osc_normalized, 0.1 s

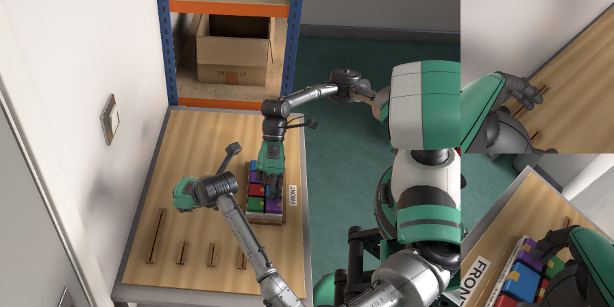R 410 -72 73, 1 0 -100, -14 99 0, 60, tips 15 9 124, 24 84 125, 7 84 126, -10 40 66, -21 40 59. L 565 118 182, -15 -32 -93, -96 26 6, 60, tips 15 -9 124, 24 -84 126, 6 -84 126, -10 -40 66, -21 -39 59. Base. Camera 345 778 1016, 16 -70 -70, -97 -23 1

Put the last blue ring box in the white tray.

[-0.001, 0.001, 0.085, 0.000, 0.000, 0.000, -0.25, 0.000, 0.000, 0.000, 0.000, 0.000, 0.000, 0.000, 0.000, 0.000, 0.000, 0.000, 0.000, -0.001, -0.006, 0.000, 0.000, 0.000, 0.000, 0.000, 0.000, 0.000, -0.25, 0.000, 0.000, 0.000, 0.000, 0.000, 0.000, 0.000, 0.000, 0.000, 0.000, 0.000, 0.000, 0.000, 0.000, 0.000, 0.000, 0.000, 0.000]
